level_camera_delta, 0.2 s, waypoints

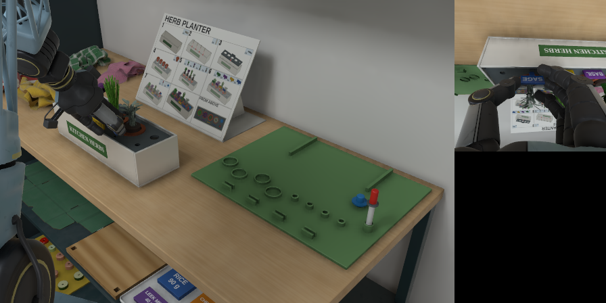R -286 523 1006, 34 82 46, -73 -7 68, 44, tips 0 -30 176, 30 22 176, 0 38 179, -30 21 176. Base. Camera 662, 0 51 86, 100 0 0

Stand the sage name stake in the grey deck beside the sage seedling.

R499504500500500500485t500513496i500501500m500477495r500501500 B500500500
